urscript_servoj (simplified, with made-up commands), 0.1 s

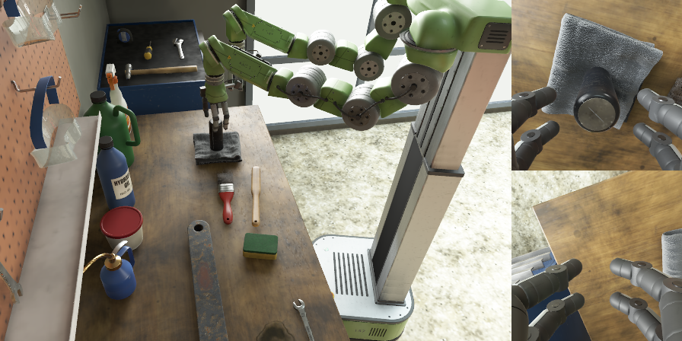R joints 4 14 76 20 124 144 29, 589 -233 153, -1 0 -100, 0 100 0, 25, tips 19 -21 146, 18 20 146, -18 20 146, -18 -20 146. L joints -21 42 42 19 46 -129 5, 636 -17 137, 1 -1 -100, -46 89 -1, 74, tips 19 45 146, 18 -45 146, -18 -45 147, -18 45 147. Torso joints 772. Camera 424 1161 952, 4 -75 -66, -100 -8 3
right: servoj([0.0706, 0.2497, 1.3333, 0.3465, 2.1573, 2.5048, 0.5120])
right: rq_move(205)
right: set_thumb([0.019, -0.021, 0.146])
right: set_index([0.018, 0.020, 0.146])
right: set_middle([-0.018, 0.020, 0.146])
right: set_ring([-0.018, -0.020, 0.146])
left: servoj([-0.3684, 0.7379, 0.7383, 0.3323, 0.8095, -2.2496, 0.0861])
left: rq_move(105)
left: set_thumb([0.019, 0.045, 0.146])
left: set_index([0.018, -0.045, 0.146])
left: set_middle([-0.018, -0.045, 0.147])
left: set_ring([-0.018, 0.045, 0.147])
set_torso([0.772])

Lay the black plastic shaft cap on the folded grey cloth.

right: servoj([0.0702, 0.2394, 1.3255, 0.3603, 2.1651, 2.4944, 0.5204])
right: set_thumb([0.019, -0.020, 0.146])
left: servoj([-0.3671, 0.6401, 0.8909, 0.3662, 0.9189, -2.4105, 0.1947])
left: rq_move(104)
left: set_index([0.018, -0.046, 0.146])
left: set_ring([-0.018, 0.045, 0.146])
set_torso([0.777])
